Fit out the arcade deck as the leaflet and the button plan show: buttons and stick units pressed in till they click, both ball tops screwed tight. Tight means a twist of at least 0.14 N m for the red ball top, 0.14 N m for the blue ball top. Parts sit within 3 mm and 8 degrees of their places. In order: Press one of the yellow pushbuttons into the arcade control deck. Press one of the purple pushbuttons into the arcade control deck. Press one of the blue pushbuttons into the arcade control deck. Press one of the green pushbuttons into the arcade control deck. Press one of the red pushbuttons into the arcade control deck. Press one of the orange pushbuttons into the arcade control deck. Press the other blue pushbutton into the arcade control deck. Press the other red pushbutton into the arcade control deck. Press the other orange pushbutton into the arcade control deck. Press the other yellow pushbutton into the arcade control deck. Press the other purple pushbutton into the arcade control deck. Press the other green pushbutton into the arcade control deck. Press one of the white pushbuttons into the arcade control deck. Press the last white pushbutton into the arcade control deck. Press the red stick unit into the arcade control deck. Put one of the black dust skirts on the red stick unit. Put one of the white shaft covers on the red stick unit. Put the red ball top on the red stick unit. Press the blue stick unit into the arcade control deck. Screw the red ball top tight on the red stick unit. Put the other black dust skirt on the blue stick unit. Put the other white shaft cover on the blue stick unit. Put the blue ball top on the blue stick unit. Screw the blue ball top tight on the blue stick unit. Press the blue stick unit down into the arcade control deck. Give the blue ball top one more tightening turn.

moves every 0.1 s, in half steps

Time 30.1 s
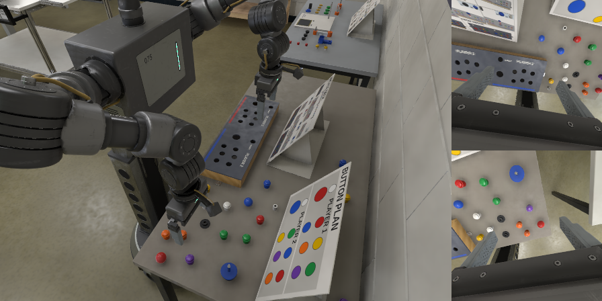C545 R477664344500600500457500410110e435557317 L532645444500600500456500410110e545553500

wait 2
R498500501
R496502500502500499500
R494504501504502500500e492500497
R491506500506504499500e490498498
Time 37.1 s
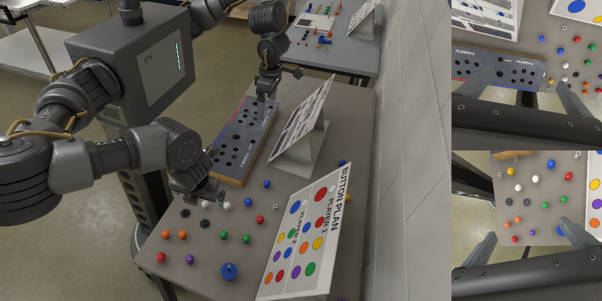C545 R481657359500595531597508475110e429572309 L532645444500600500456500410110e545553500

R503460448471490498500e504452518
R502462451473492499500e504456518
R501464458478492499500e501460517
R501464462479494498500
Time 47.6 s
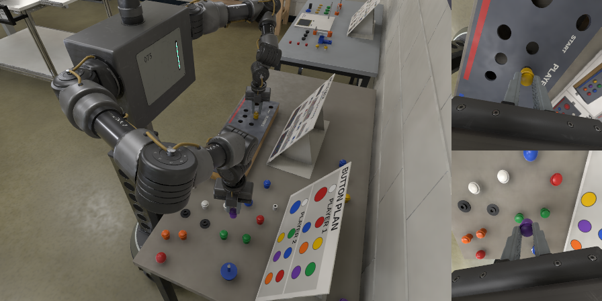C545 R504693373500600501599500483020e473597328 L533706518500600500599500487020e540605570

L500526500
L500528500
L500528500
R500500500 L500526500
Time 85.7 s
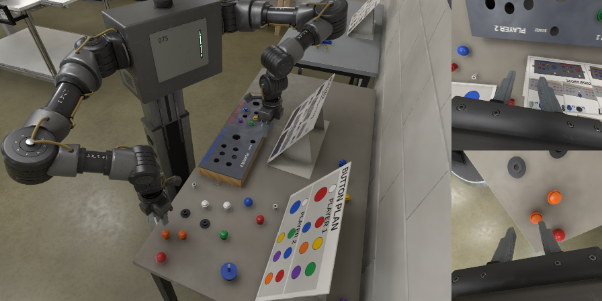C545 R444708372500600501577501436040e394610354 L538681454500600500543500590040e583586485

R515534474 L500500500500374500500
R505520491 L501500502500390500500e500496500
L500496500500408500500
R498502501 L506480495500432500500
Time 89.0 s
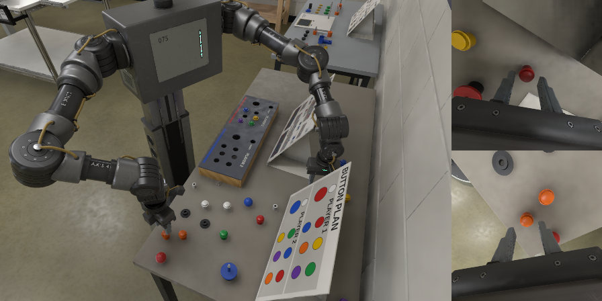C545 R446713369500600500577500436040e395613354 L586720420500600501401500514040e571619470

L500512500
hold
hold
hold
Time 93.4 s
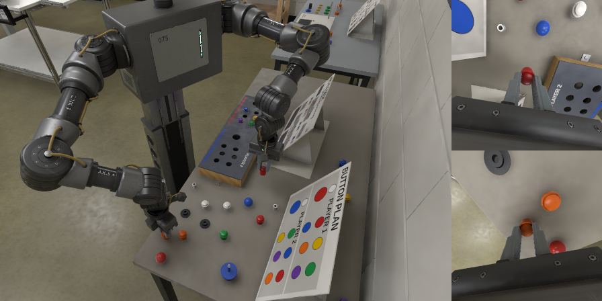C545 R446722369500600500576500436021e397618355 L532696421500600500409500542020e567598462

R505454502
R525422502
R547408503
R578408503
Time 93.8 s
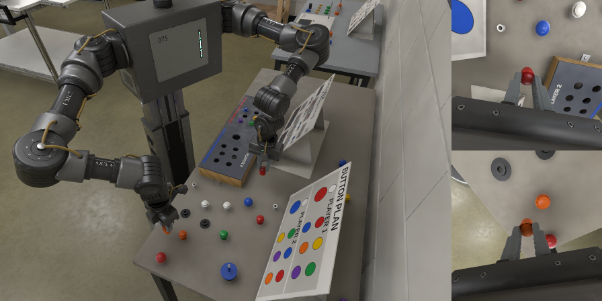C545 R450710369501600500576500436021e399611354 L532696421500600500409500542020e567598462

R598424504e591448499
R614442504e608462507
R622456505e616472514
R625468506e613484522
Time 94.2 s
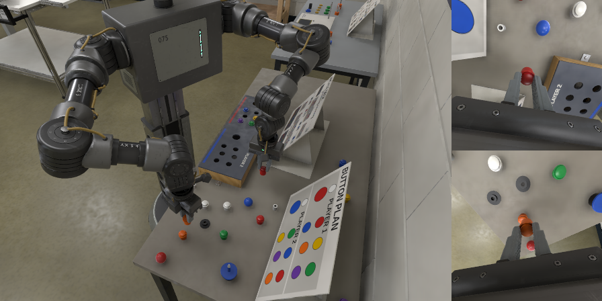C545 R470697370500600501576501436021e417604354 L532696421500600500409500542020e567598462

R626478507e619478530
R625482506e619470537
R621490505e614480544
R606492503497500499500
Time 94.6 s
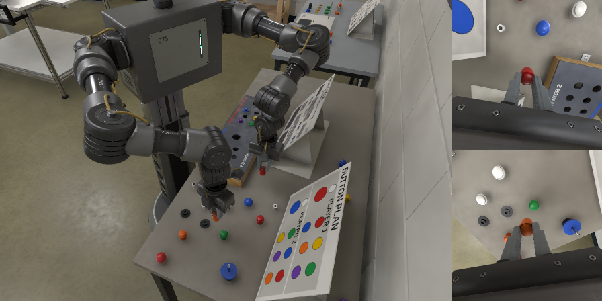C545 R494694371500600501576501436021e440599361 L532696421500600500409500542020e567598462

R589496504
R564498502
R545498502
R522500501
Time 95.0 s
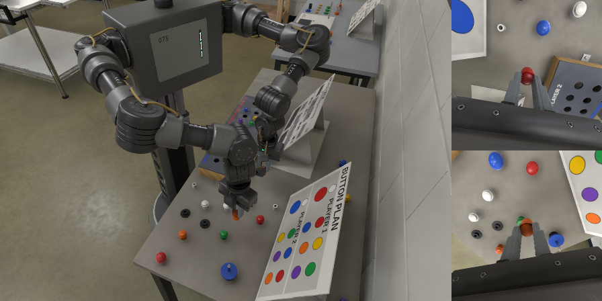C545 R508693371500600500576500436021e452600368 L532696421500600500409500542020e567598462

hold
R500500500
hold
hold
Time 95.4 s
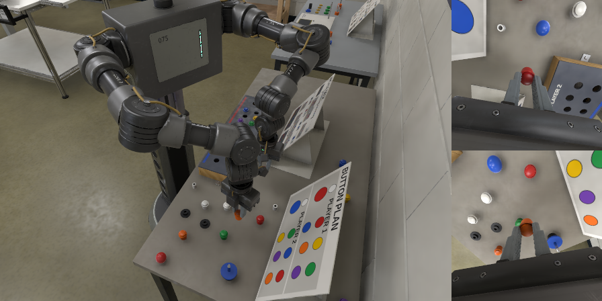C545 R509693371500600500576500436021e453600369 L532696421500600500409500542020e567598462

hold
hold
B494500504
B484500511
B472500519
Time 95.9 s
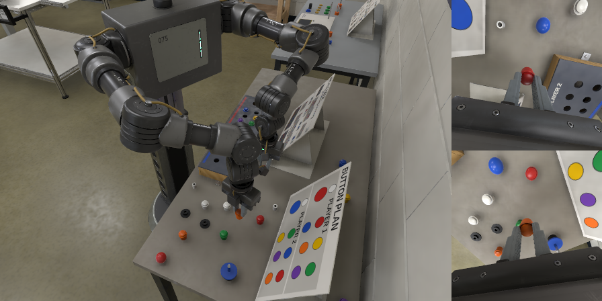C545 R509694374500600500578500437021e453600371 L532697423499600500409499541020e565598466

B462499525
R496492511 L496494511 B452499531
B443498538
B437498542
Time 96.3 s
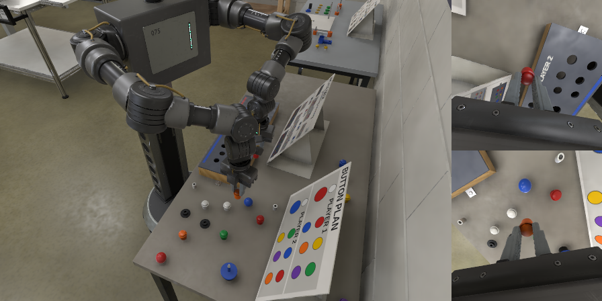C545 R508693395500600500583500444021e453600387 L526696447499600500405500532020e556598492

R500500500 B433497547
B431497548
L499498503 B431497548
B433497546
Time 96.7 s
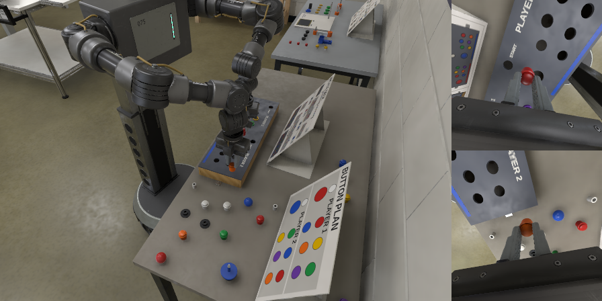C545 R503693427500600500590500456021e449600411 L514696480500600500402500519020e537598529

B438498544
B443498540
L502502495 B450499534
R501502497 B460499528
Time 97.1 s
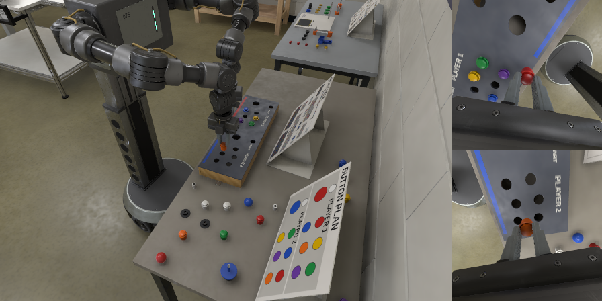C545 R494693453500600499594500467021e444600430 L499696507500600499400500507020e517598558

B471499521
L503502497 B483500514
R504504494 L504504494 B495500506
B509500510
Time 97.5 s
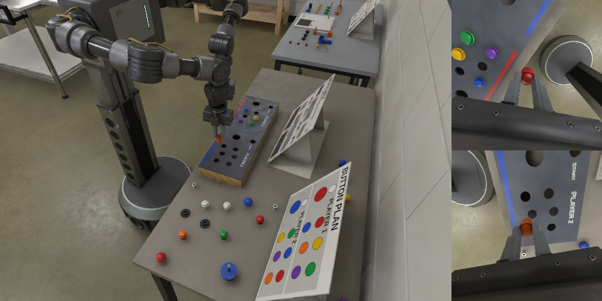C545 R491693461500600499596499471021e441600436 L493696516500600499400500503020e509598567

B525500523
R506504499 L506502499 B539501538
R511504504 B549502548
B554503552
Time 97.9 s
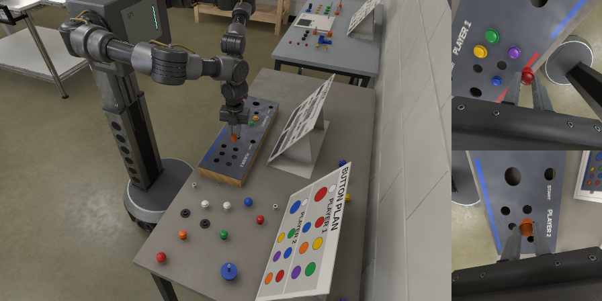C545 R511693465501600500598499479021e464600436 L509696519500600500400500494020e520598572

B555503551
L498500501 B550502545
B541502536
B527501524
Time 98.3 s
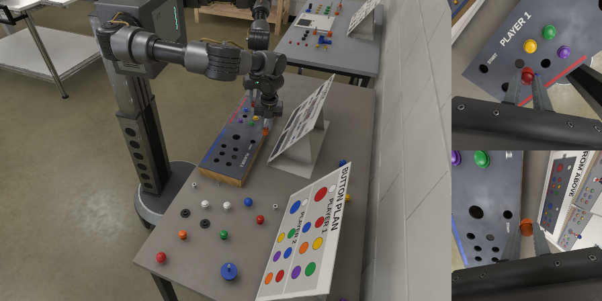C545 R542694475500600500600500492021e497600441 L532697529499600499402499481020e535598583

B513501510
R491494500 L491494500
hold
hold
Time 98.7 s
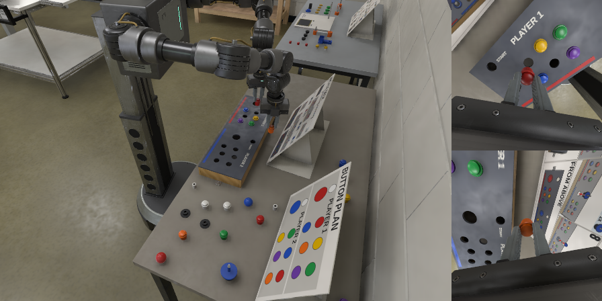C545 R545693477500600500600500494021e502600442 L535696531500600499402500479020e537598584

hold
L505504502500500500500
hold
hold
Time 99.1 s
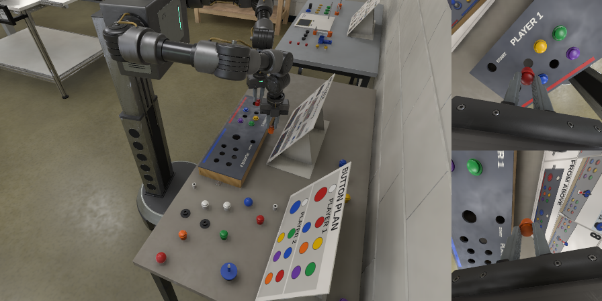C545 R546694477500600500600500494021e502600441 L535697531500600500402500480020e538598584

hold
hold
hold
L502500499
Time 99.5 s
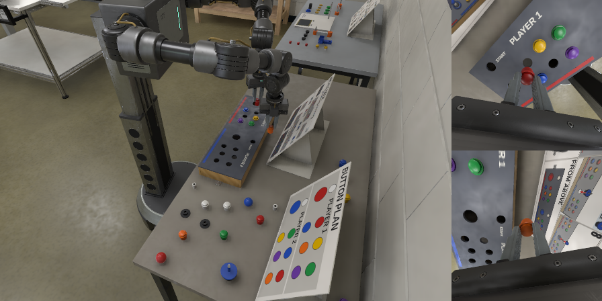C545 R545693477500600500600500494021e502600441 L535696530500600500402500480020e537598584

L502504499 B500500500
L500512500500504500500
L499518498500506500500
L499520498500506500500
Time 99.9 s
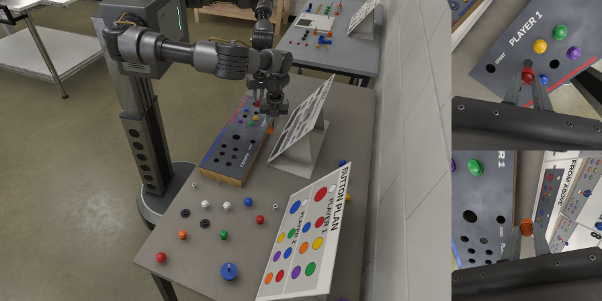C545 R545693477500600500600500494021e502600441 L535698530500600500402500482020e537600584

L501520497500506500500
L504520498500506500500
L502518499500506500500
L502516499500506500500
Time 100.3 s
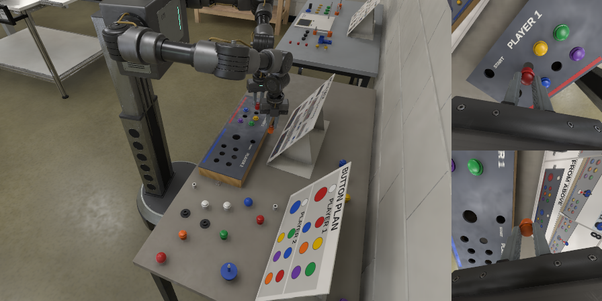C545 R545693477500600500600500494021e502600441 L535702530500600500401500485020e537602583

L499516498500506500500
L501514497500506500500
L499512498
hold
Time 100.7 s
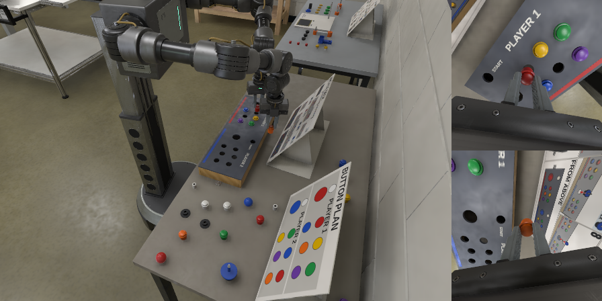C545 R545693477500600500600500494021e502600441 L535705530500600500401500489020e537604582

L500502500500502500500
hold
hold
L496506500
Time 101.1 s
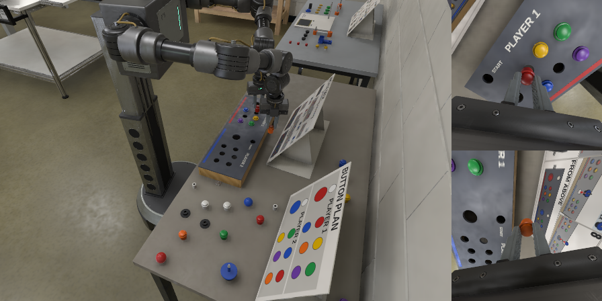C545 R545693477500600500600500494021e502600441 L535705530500600500401500490020e537604582

L494512501
L494518501
L498520501
L500522500
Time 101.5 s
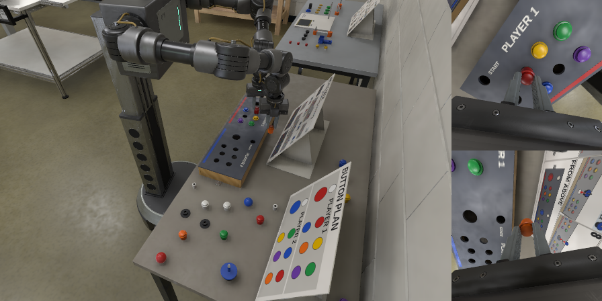C545 R545693477500600500600500494021e502600441 L535708530499600500401499490020e537607581

L500522500
L500522500
L500522500
L500518500
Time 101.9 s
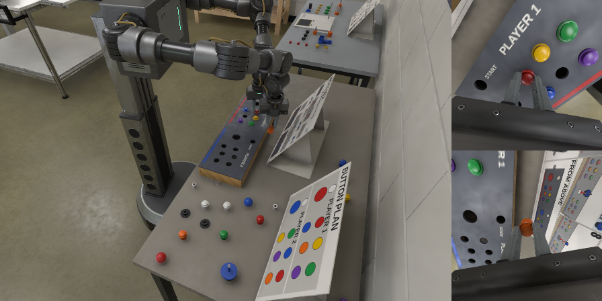C545 R545693477500600500600500494021e502600441 L535712530500600500401500490020e536610581

L498512501
L500508500
hold
hold
L500502500
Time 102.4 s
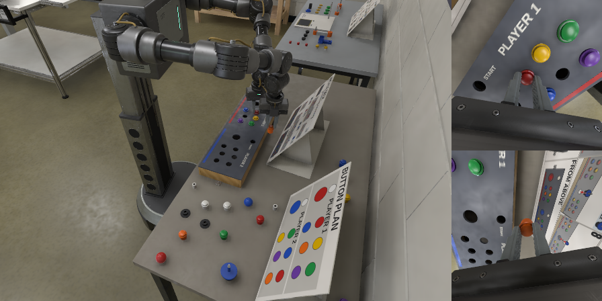C545 R545693477500600500600500494021e502600441 L534713530500600500401500490020e536611581

L500496500
hold
L500494500
hold
hold
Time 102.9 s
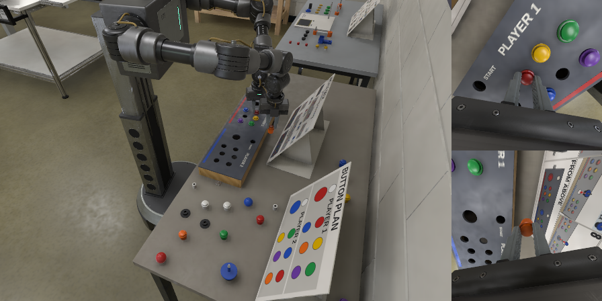C545 R545693477500600500600500494021e502600441 L534713530500600500401500490020e536610581

L500494500500500500514
L500494500500500500512
hold
hold
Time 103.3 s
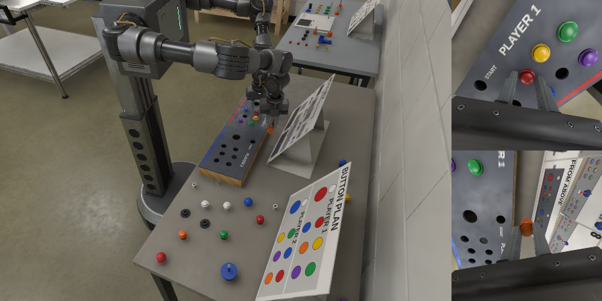C545 R545693477500600500600500494021e502600441 L535712529500600500401500490032e536610581

R495500509 L497492503500500500508
R488502523 L496474506e503476503
R475504548 L485456520
R462508572 L462448543
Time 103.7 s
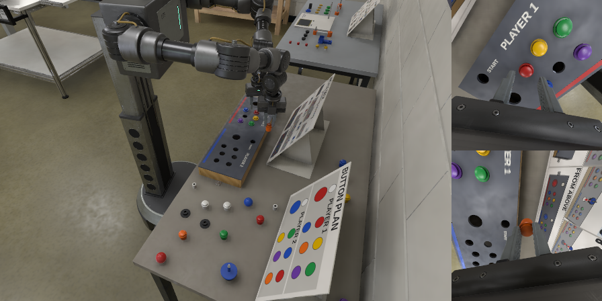C545 R543694482500600500600500494021e503600443 L533707532500600500401500490040e537606582

R450510590e514500542 L440450566
R446512601e515496554 L431454581
R445512603 L425460588
R446516601 L424466589
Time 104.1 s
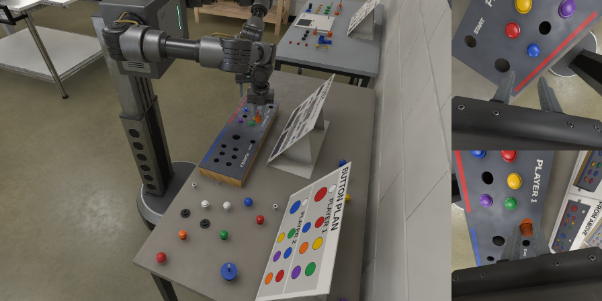C545 R533696501500600499600500494021e505601452 L520698547500600499401500490040e539600595

R446520596 L425472586e500480550
R450522590 L428476580
R457524580 L438482567
R464526566 L453488552
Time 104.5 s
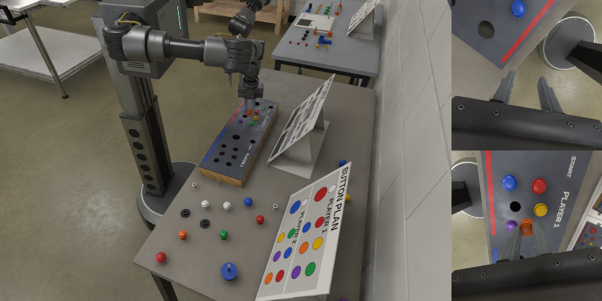C545 R524701518500600499600500494021e507606464 L507694561500600499401500490040e539597605

R474526549 L473492532502500499500
R484526529 L487496515
R492520512
R497510503
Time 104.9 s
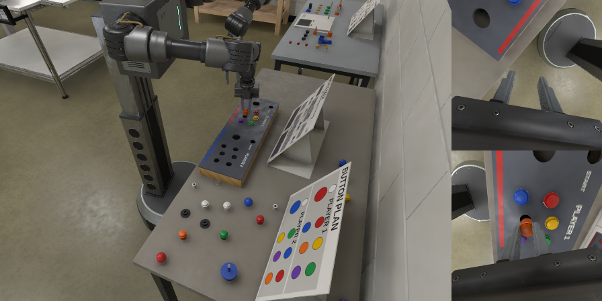C545 R521705523500600500600500494021e507610470 L505693564501600500401501490040e539597606

hold
hold
hold
R499502503
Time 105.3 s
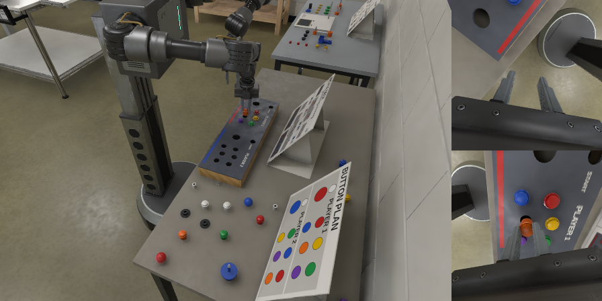C545 R521705523500600500600500494021e507610470 L505693564500600500401500490040e539597606

R497504503
hold
hold
hold
R498508501
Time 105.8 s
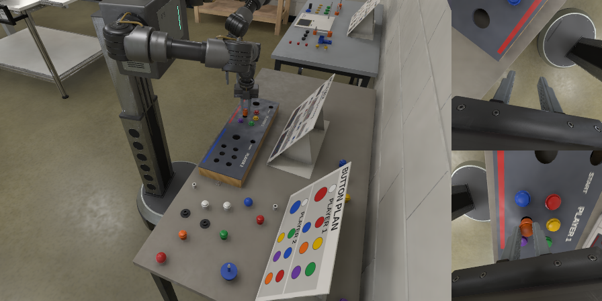C545 R520706524500600500600500494021e507611471 L505693564500600500401500490040e539597606

R498520501
R500528500
R502528499
R500528500
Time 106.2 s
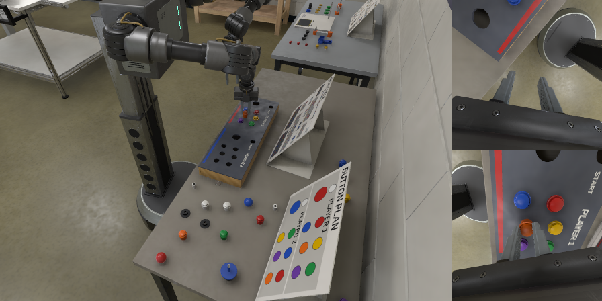C545 R520710524500600500600500494021e506614472 L505693564500600500401500490040e539597606

R498526501
R500520500
R500512500
hold
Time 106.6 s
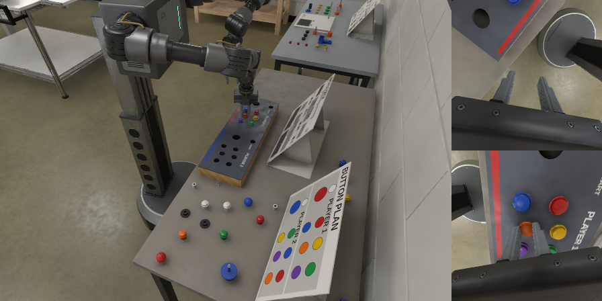C545 R520713524500600500600500494021e506616472 L504693564501600500401501490040e539597606

hold
hold
R501502502
R501498502
R501496502
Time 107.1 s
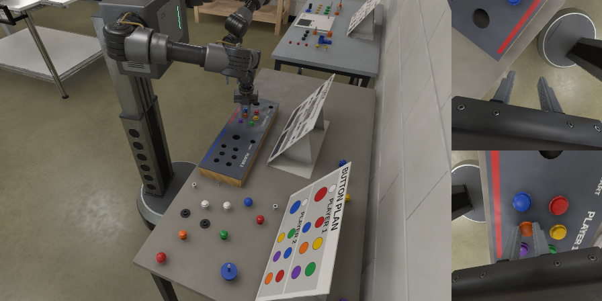C545 R520713524500600500600500494021e506616472 L505693564500600500401500490040e539597606

Re502490499
hold
hold
hold
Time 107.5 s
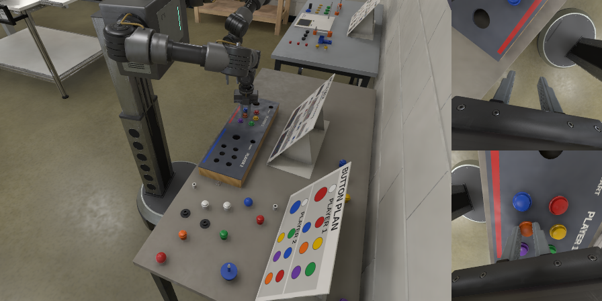C545 R520713524500600500600500494021e506615472 L505693564501600500401501490040e539597606

R501496502500500500515
R501496502500500500511
hold
hold
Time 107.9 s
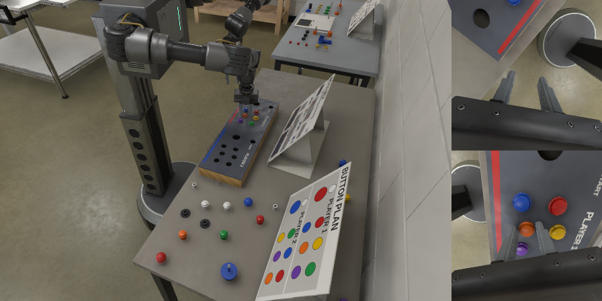C545 R520712524500600500600500494032e506615472 L505693564500600500401500490040e539597606

R499490498500500500508
R499476494
R504460481
R510454458
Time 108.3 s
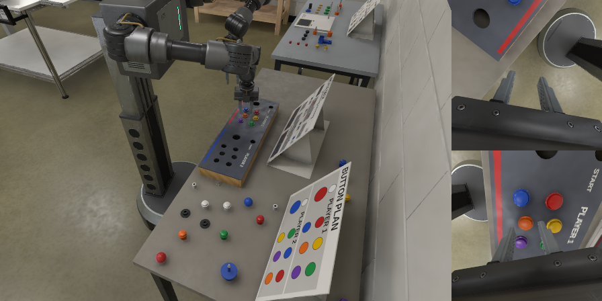C545 R521707522500600500600500494040e507612471 L505693564500600500401500490040e539597606

R514458448
R512470449
R509484465
hold
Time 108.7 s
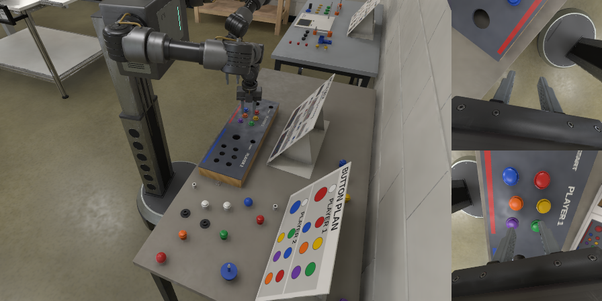C545 R523702513500600500600500494040e507607462 L505693564500600500401500490040e539597606

R501498497
hold
hold
R500500500502500499500
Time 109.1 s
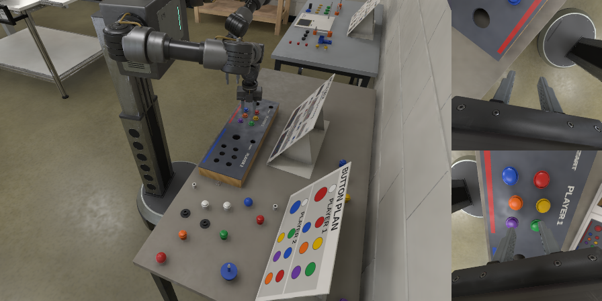C545 R523702513500600500600500494040e507607461 L505693564500600500401500490040e539597606

B503500494
B509500483
B515500470
R502504495 L505502496 B521499458
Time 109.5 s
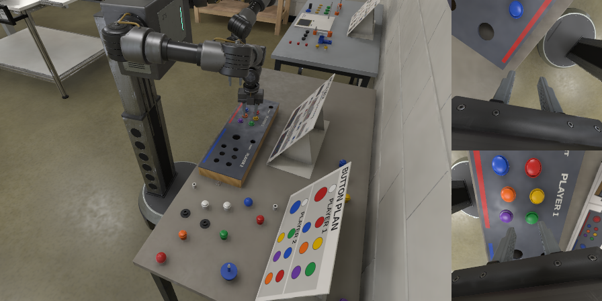C545 R525702506500600500599500488040e506607456 L510693558501600500400501495040e544597599

B526499447
R501502493 L502500495 B532498437
R500500496 B535498431
B538497424
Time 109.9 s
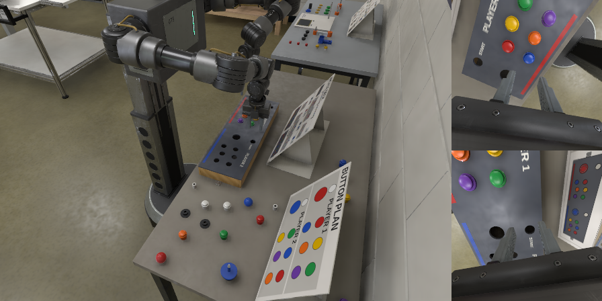C545 R530702481500600500595500470040e502607437 L524693535500600500401500514040e564597572

L500500496 B540497421
B541497419
B542497419
B540497421
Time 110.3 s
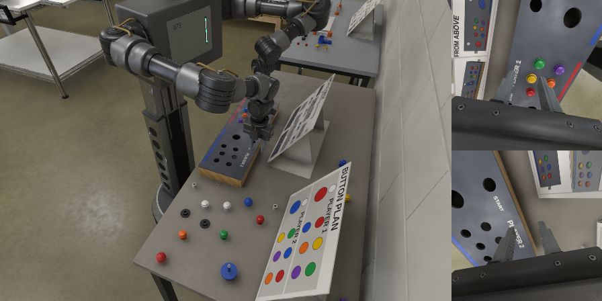C545 R528702449500600500586500449040e491607413 L536693502500600500407500537040e583597529

R497500499 B538497426
B534497432
L497498503 B530498442
B526498451
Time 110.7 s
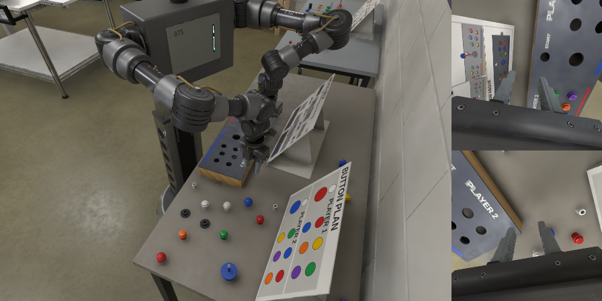C545 R522702424500600501575500433040e477607394 L539693475500600500416500553040e591597490

R500498504 B521499461
B514499473
R502498504 L500500504 B507499485
hold
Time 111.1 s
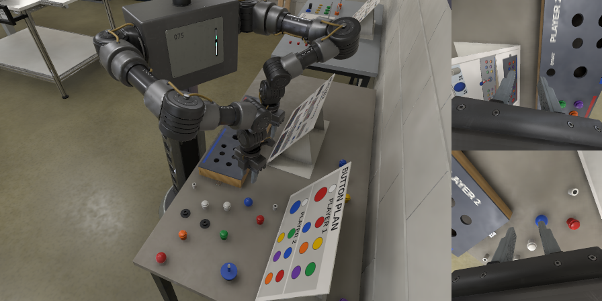C545 R519702415500600501570500428040e471607387 L539693464500600500419500559040e592597473

hold
R500498504 L500498504
hold
hold
